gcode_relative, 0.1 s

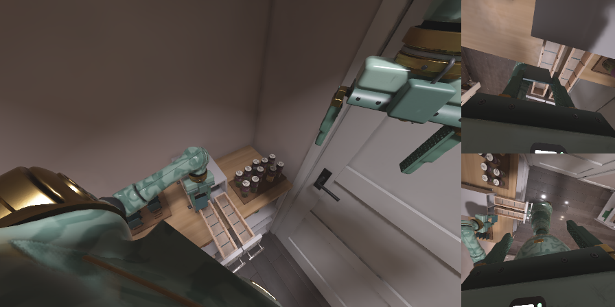R 346 -42 1492, 0 0 -100, 0 -100 0, 110. L 294 318 1075, -18 -8 -98, 88 -45 -13, 55. Base. Head 32 45. Camera 82 43 1661, 61 37 -70, 52 -85 0

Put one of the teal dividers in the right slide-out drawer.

T2 G91 G1 X21.4 Y-10.3 Z-4.4 A2.3 B-0.6 C0.0 S47.0
